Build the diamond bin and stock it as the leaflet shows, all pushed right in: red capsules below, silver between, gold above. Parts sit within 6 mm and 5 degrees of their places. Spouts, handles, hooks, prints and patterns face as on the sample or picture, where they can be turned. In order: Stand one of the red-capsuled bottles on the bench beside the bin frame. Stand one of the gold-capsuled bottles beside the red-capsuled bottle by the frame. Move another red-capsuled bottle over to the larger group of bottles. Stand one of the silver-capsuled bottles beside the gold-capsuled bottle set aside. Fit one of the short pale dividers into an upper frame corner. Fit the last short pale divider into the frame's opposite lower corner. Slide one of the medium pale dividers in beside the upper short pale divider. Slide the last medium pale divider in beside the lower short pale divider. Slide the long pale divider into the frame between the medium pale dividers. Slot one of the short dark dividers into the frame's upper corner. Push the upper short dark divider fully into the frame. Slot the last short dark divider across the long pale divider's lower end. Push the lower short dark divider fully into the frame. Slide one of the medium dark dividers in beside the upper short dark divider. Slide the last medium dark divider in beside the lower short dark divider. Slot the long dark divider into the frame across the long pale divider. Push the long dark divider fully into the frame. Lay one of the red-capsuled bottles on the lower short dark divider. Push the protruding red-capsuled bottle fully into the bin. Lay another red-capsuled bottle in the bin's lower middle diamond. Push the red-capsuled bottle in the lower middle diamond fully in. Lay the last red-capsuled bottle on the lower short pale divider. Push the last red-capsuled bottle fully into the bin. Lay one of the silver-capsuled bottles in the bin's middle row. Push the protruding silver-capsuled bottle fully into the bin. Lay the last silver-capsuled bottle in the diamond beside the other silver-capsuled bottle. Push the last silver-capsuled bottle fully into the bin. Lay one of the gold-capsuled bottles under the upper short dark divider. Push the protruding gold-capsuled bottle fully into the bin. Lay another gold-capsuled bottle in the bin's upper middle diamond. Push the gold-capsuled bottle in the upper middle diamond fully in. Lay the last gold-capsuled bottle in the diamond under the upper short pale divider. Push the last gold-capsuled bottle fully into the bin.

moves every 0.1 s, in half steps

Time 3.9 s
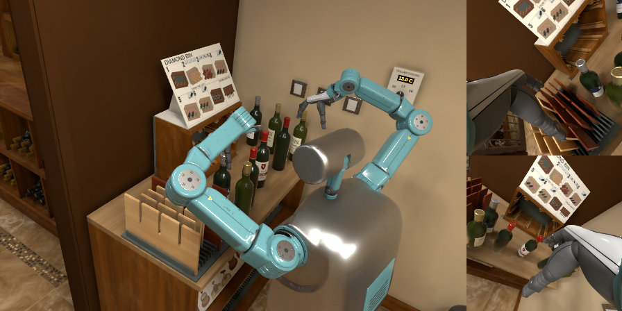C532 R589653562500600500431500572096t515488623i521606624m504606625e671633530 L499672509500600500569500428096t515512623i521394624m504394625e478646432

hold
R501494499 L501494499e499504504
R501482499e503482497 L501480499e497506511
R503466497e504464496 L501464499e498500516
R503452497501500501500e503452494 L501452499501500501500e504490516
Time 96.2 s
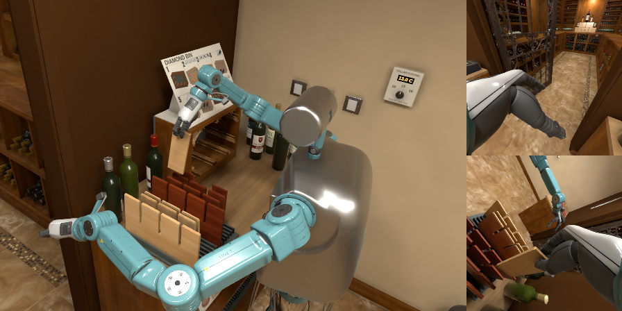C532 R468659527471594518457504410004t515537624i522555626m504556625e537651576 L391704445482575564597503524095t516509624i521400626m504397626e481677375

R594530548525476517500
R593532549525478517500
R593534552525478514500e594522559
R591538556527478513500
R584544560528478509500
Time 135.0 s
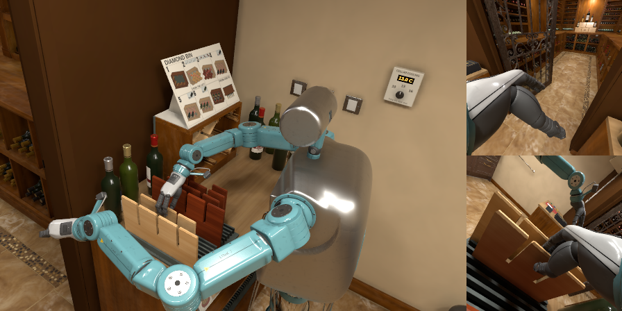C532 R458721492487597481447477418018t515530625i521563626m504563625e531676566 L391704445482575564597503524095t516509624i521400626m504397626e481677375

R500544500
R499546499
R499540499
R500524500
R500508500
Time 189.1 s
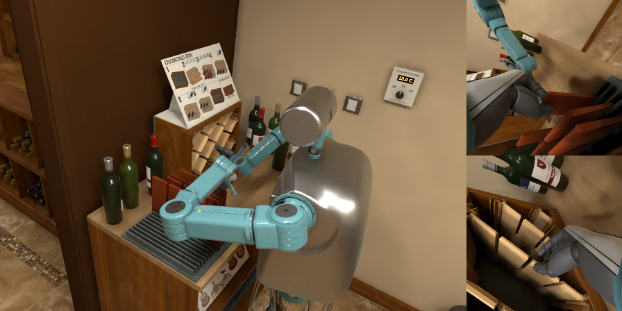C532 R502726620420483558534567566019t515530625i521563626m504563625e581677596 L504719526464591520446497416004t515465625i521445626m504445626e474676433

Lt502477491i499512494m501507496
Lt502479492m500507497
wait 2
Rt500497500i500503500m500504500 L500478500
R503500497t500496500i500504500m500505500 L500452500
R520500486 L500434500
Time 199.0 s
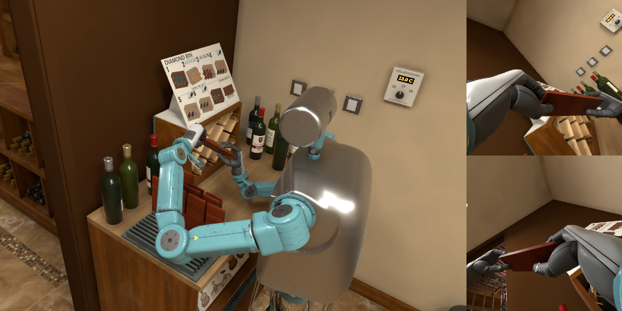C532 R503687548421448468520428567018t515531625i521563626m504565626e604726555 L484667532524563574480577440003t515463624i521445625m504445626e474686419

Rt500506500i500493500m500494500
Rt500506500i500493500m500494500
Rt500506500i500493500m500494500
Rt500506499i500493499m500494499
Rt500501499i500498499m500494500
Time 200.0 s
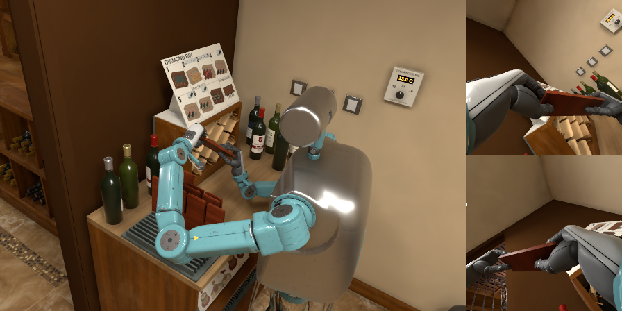C532 R503687548421448468520428567004t515537625i523555626m504556625e604726555 L484667532524563574480577440003t515463624i521445625m504445626e474686419

hold
Ri497485493 Li499511496m500509495
Ri496485493
hold
Lt503484495i499509497m501507497
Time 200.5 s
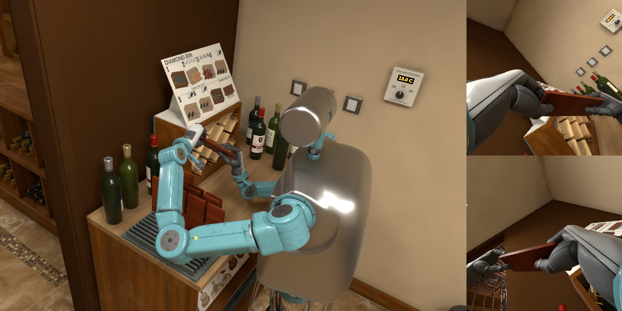C532 R503687548421448468520428567004t515537625i521555626m504556625e604726555 L484667532524563574480577440003t515463624i521445626m503445626e474686419

Lt501495499i500503499m501502499
Lt500501500i500500499m500499500
Lt500501500i500499500m500499500
Lt500502500i500498500m500498500
Lt500502500i500497500m500498500
Lt500505500i500494500m500493500
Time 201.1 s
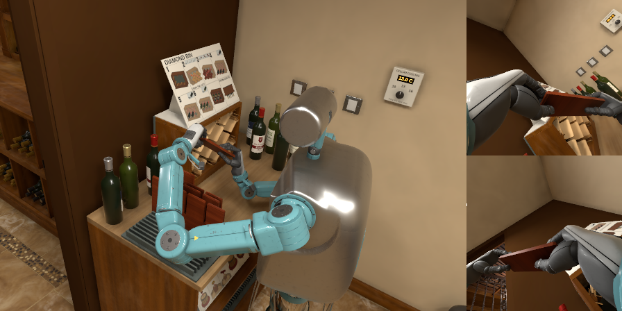C532 R503687548421448468520428567004t514537625i521555626m504556625e604726555 L484666532524563574480577440010t515467625i521442625m504442626e474686419

Lt500511499i500489500m500489499
Li500490500m500490499
Lt500506500
Lt500501500
hold
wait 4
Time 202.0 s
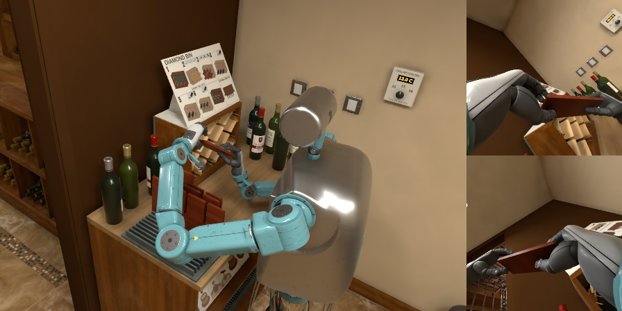C532 R503687548421448467520428567004t514537625i521555626m504556625e604726555 L484667532524563574480577440030t515476624i521431625m504431625e474686419

L497498497
L485486487
L471470476
Rt504522492 L459452464e486468480
R501500501 L454442458e486462477
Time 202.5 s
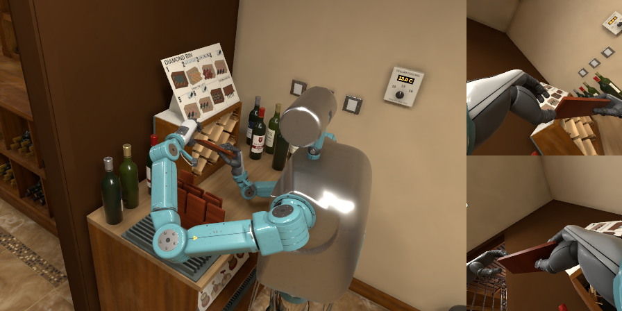C532 R503687548421448467520428567004t514537625i521555626m504556625e604726555 L477659526524563574480577440030t515476624i521431625m504431625e473683417

R517508512499504499500 L462446461e490468484
R535520527497508494500 L478456471
R547526551494516489500 L492474486
R553526569493524484500
R556526580490528481500 L499500499
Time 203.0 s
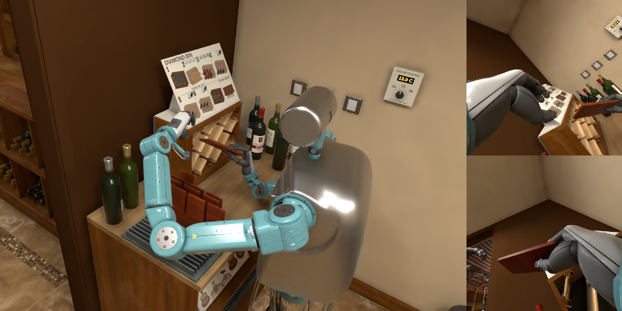C532 R514693561412455481522429567004t514537625i521555626m504556625e615722556 L472651521524563574480577440030t515476624i521431625m504431625e471678414

R557522584489528480500
R557518584489530480500 L500500500
R556516586489530480500
R554510587490528479500
R553504588489528477500
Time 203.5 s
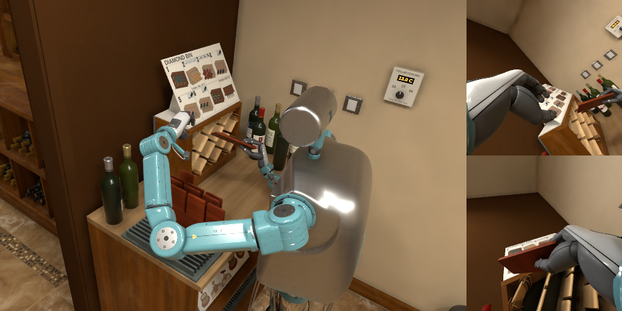C532 R528698585404474509525430567004t514537625i521555626m504556625e633714553 L472651520524563574480577440030t515476624i521431625m504431625e471678414

R551498590489528477500
R551494590490530479500e536476488
R550492585490530481500
R549494581490530481500
R550496577490532481500
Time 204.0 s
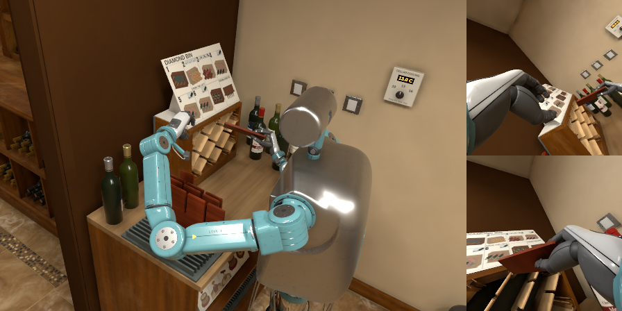C532 R542698610407494536529431566004t514537625i521555626m504556625e642708549 L472651520524563574480577440030t515476624i521431625m504431625e471678414

R550498571492534483500e506506472
R550498569492534483500e500508477
R547500566492534483500e496510484
R546500561493534484500e493510493
R540500558495532486500
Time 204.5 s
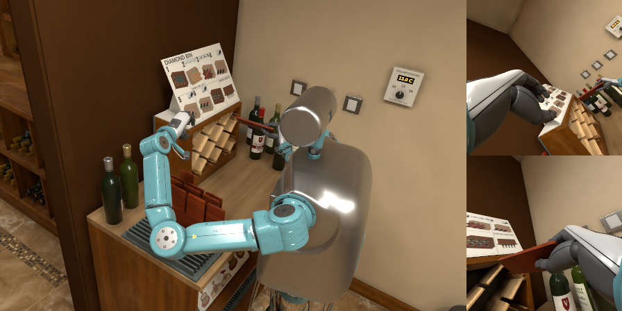C532 R555698629422511562538430561004t514537625i521555626m504556625e643709545 L472651520524563574480577440030t515476624i521431625m504431625e471678414

R519500551496524490500
R498500541499516493500
R493500524499508496500
hold
hold
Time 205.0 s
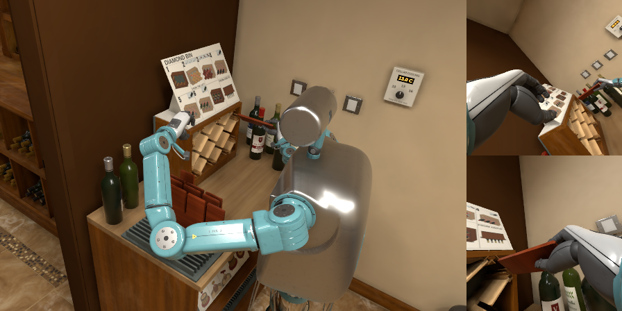C532 R556698636430516569541429558004t514537625i521555626m504556625e639710549 L472651520524563574480577440030t515476624i521431625m504431625e471678414

hold
hold
R487498510499502504500
R477498517497504508500
R481498513
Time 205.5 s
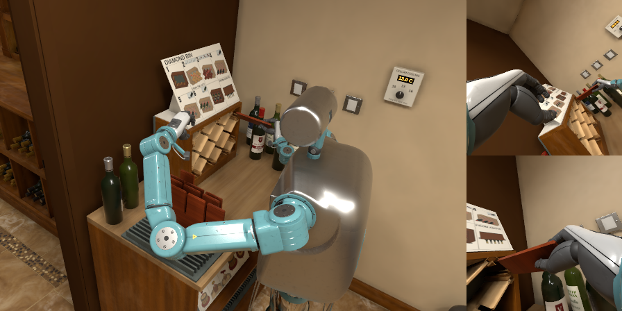C532 R553698638430514570544432558004t514537625i521555626m504556625e636712551 L472651520524563574480577440030t515476624i521431625m504431625e471678414

hold
R500500500
hold
hold
hold
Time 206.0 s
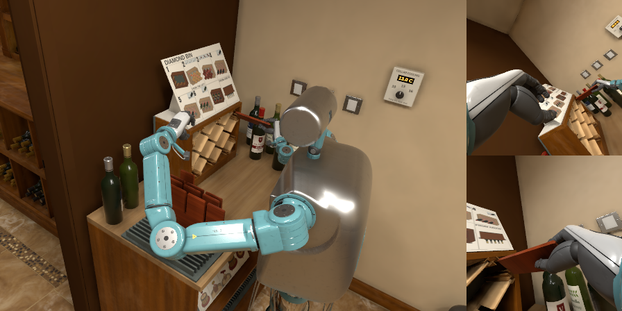C532 R553698639430515570544432558004t514537625i521555626m504556625e635712552 L472651520524563574480577440030t515476624i521431625m504431625e471678414

R496498501
R493498504499498501500
R491500506
R491500506
R490500507
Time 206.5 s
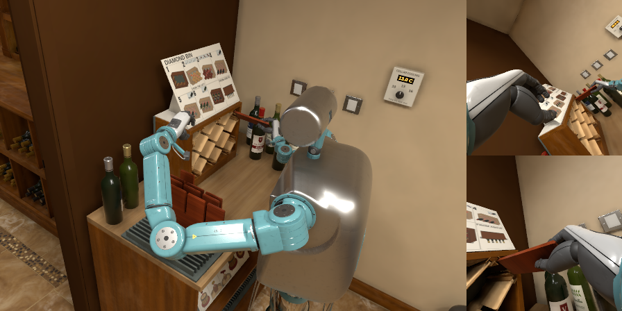C532 R551698640430515569544432559004t514537625i521555626m504556625e634713553 L472651520524563574480577440030t515476624i521431625m504431625e471678414

R490500507
R491500506
R494500503
hold
hold
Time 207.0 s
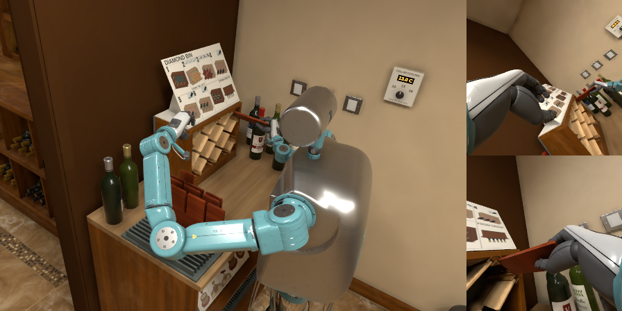C532 R549698641430515569544432559004t514537625i521555626m504556625e632713555 L472651520524563574480577440030t515476624i521431625m504431625e471678414

R480498514
R460498528
R447500535
R442500537501502499500
R440500539
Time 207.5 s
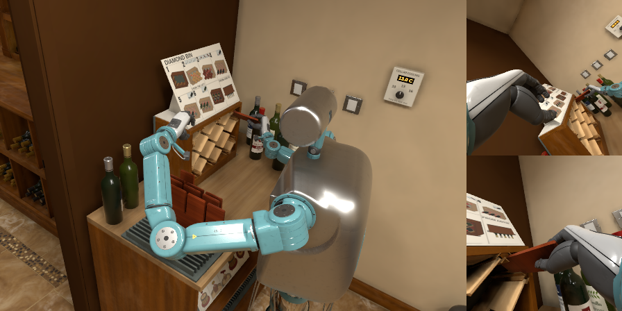C532 R537698649430514570544432558004t514537625i521555626m504556625e622715563 L472651520524563574480577440030t515476624i521431625m504431625e471678414

R440500539
R443500539
R449498536
R460498528
R473500518
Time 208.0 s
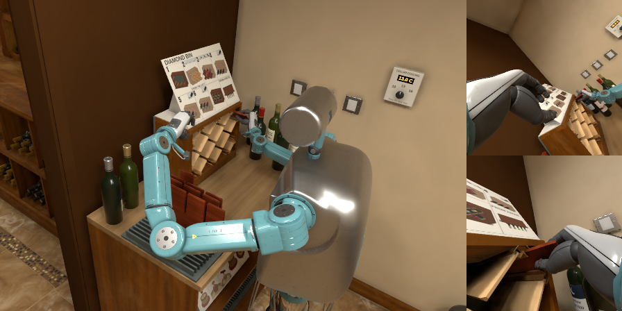C532 R523698658430515570544432558004t514537625i520555626m504556625e607715571 L472651520524563574480577440030t515476624i521431625m504431625e471678414

R487498507
R496498501
R500500500
hold
Rt503517494i500488495m501495497
Rt501506498i500496498m500498499
Rt500499500i500501500m500501500
